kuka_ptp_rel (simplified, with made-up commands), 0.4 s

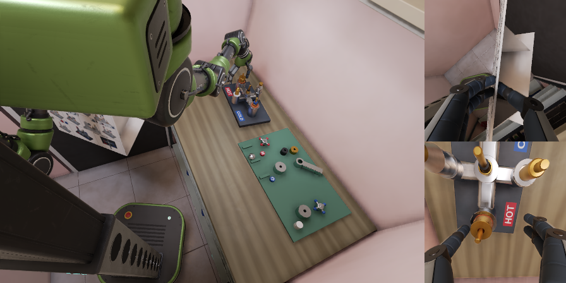R joints 18 49 41 -29 -62 -130, 737 -481 966, -1 0 -100, -49 87 1, 94, tips 0 -54 147, 12 57 148, -12 58 148. L joints -8 -4 142 -5 -103 160, 406 223 1072, -4 29 -96, 94 -32 -13, 0, tips 0 7 144, 12 -6 146, -12 -7 146. Torso joints 702. Base. Camera -175 -321 1671, 56 -4 -82, 5 -100 8

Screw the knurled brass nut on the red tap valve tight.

R: PTP_REL {A1 1.70, A2 -0.02, A3 -0.05, A4 7.14, A5 5.03, A6 -12.76}
R: GRIP(71.1)
R: SET_thumb({thumb_x 0.0, thumb_y 6.2, thumb_z -1.4})
R: SET_index({index_x 0.0, index_y -11.7, index_z -1.2})
R: SET_middle({middle_x 0.0, middle_y -11.1, middle_z -1.2})
